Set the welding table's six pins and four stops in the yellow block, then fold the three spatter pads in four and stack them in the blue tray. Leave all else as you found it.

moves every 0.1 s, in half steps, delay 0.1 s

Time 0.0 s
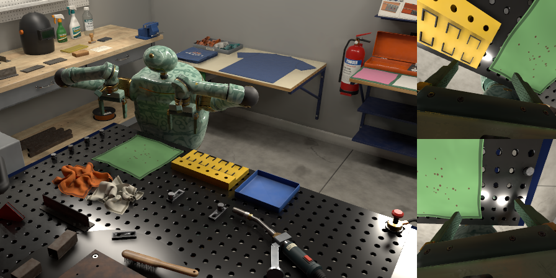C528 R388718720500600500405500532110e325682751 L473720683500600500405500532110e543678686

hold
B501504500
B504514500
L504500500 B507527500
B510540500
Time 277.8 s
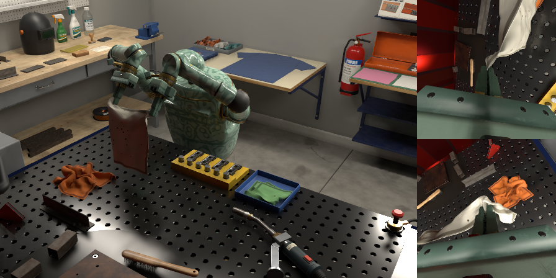C528 R406672649464577447428513568003e395652741 L448674621465577447544564563001e530667645

hold
hold
hold
hold
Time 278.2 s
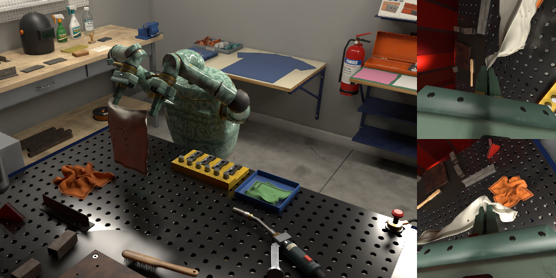C528 R406672649464577447428513568003e395652741 L448674621465577447544564563001e530667645

hold
hold
hold
hold
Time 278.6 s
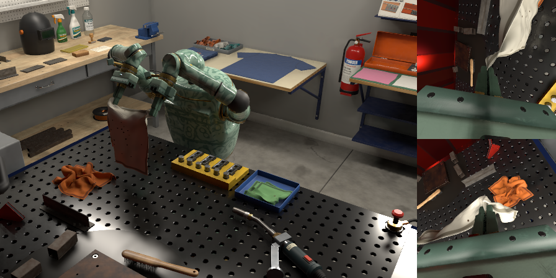C528 R406672649464577447428513568003e395652741 L448674621465577447544564563001e530667645

hold
hold
hold
hold
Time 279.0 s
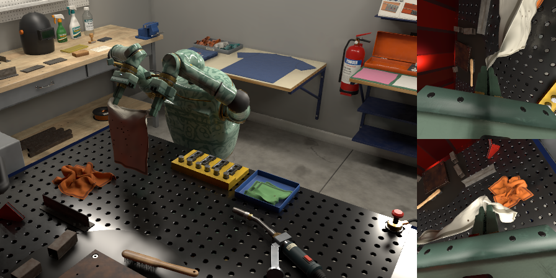C528 R406672649464577447428513568003e395652741 L448674621465577447544564563001e530667645

hold
hold
hold
B499499500
B495491500
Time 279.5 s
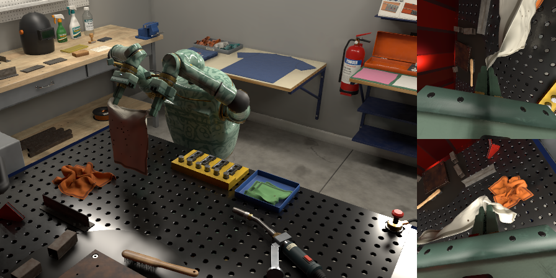C528 R406672649464577447428513568003e395652741 L448674621465577447544564563001e530667645

B489480501
L496496509498500501500 B483470501
B480465501
R500498504 B481465501
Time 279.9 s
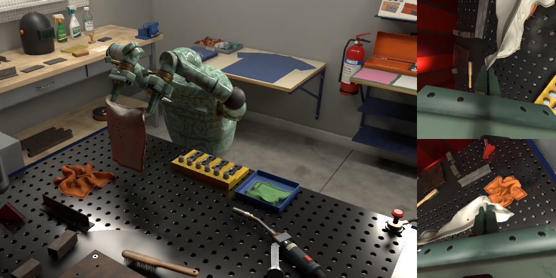C528 R402672659464577447428513568003e391652748 L443674631464577447543564563001e526667653

B484471501
B490481501
hold
hold
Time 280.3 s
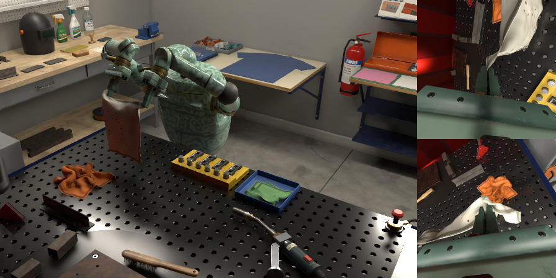C528 R396672670464576446427514567003e385652760 L438673642465576446543564563001e520667665

hold
hold
hold
hold
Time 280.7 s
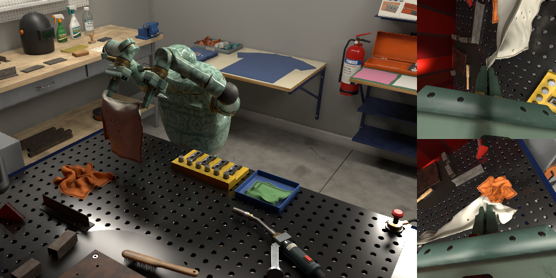C528 R396672670464577447427513568003e385652761 L438674642464577446543564563001e520667665

hold
hold
hold
hold
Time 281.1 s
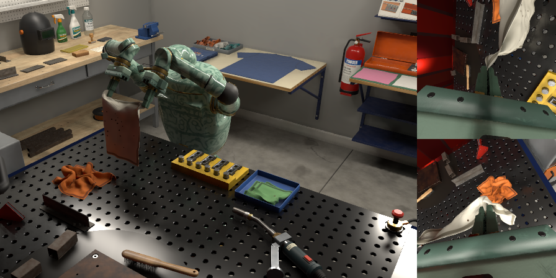C528 R397672669464577447427513568003e384652761 L438674641465577446543564563001e520667665

hold
hold
hold
hold
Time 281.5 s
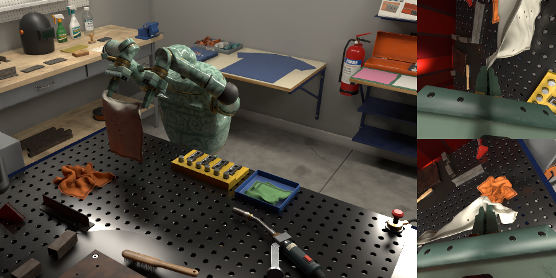C528 R397672669464577447427513568003e385652761 L438674641465577446543564563001e520667665

hold
hold
hold
hold
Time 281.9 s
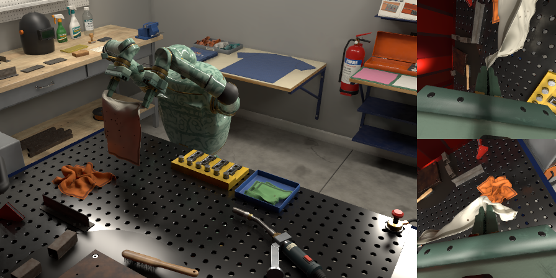C528 R397672669464577447427513568003e385652761 L438674641465577446543564563001e520667665

hold
hold
hold
hold
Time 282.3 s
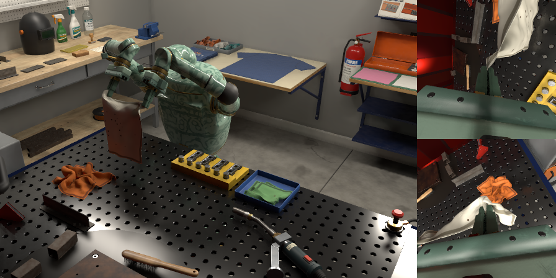C528 R397672669464577447427513568003e385652761 L438674641465577446543564563001e520667665

hold
hold
hold
hold
